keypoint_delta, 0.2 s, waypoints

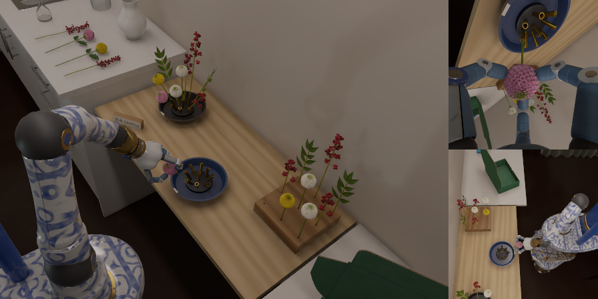R -108 927 810, 60 77 23, 54 -60 59, 40, tips 0 -31 134, 23 13 132, -23 13 132. Base. Camera 1911, 4 72 70, 100 -6 0

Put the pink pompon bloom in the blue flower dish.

R487511504509490512493507494t500501499i498499499m502499499 B500500500
